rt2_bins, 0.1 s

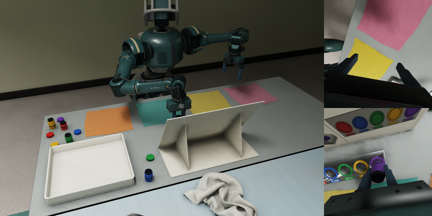R 510 -206 78, 0 0 -100, -25 -97 0, 33. L 399 250 170, -1 0 -100, 100 -1 -1, 110. Base. Camera 1371 -813 807, -73 43 -53, 52 85 -2

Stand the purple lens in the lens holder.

0 129 129 124 128 128 128 255 128 128 128 128 128 128 0 128 128 128
